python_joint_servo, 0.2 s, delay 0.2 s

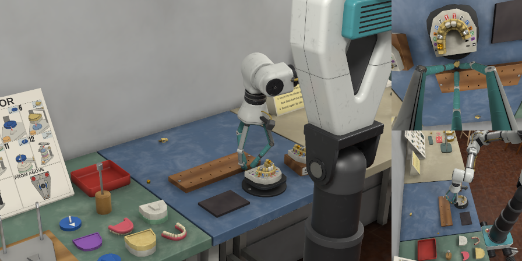R joints 46 45 -83 118 45 -81 21, 462 -149 35, 12 0 -99, 59 80 7, 16, tips 0 -14 199, 13 7 199, -12 7 199. Torso joints 513. Base. Camera -753 878 869, 74 -52 -42, -58 -82 -1
arm.servo_j([0.810, 0.794, -1.449, 2.052, 0.787, -1.406, 0.358])
arm.gripper.move(0.016)
arm.move_thumb(0.000, -0.014, 0.199)
arm.move_index(0.013, 0.007, 0.199)
arm.move_middle(-0.012, 0.007, 0.199)
torso.move(0.513)
base.move(0.000, 0.000, 0.000)

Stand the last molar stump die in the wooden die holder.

arm.servo_j([0.803, 0.788, -1.474, 2.025, 0.767, -1.374, 0.361])
arm.gripper.move(0.015)
arm.move_thumb(0.000, -0.014, 0.200)
arm.move_index(0.012, 0.007, 0.199)
arm.move_middle(-0.012, 0.007, 0.200)
